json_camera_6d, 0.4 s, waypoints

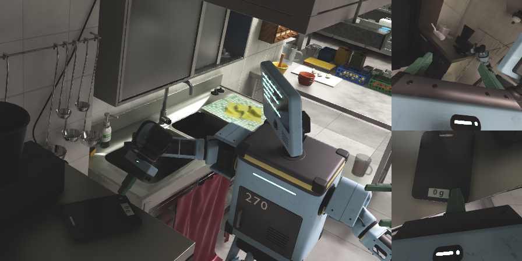R -235 195 1468, -55 83 -8, -72 -43 55, 0. L 500 205 1263, -99 -5 -11, -5 -69 72, 110. Camera 936, 17 -87 -46
{"right": {"position": [-0.235, 0.195, 1.468], "rotation": [-0.420, -0.358, -0.834, -0.718, -0.430, 0.547], "gripper": 0.000}, "left": {"position": [0.500, 0.205, 1.263], "rotation": [0.115, -0.721, -0.683, -0.048, -0.691, 0.721], "gripper": 0.110}}

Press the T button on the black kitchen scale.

{"right": {"position": [-0.238, 0.204, 1.470], "rotation": [-0.415, -0.357, -0.837, -0.724, -0.428, 0.541], "gripper": 0.000}, "left": {"position": [0.500, 0.205, 1.263], "rotation": [0.115, -0.721, -0.683, -0.048, -0.691, 0.721], "gripper": 0.110}}
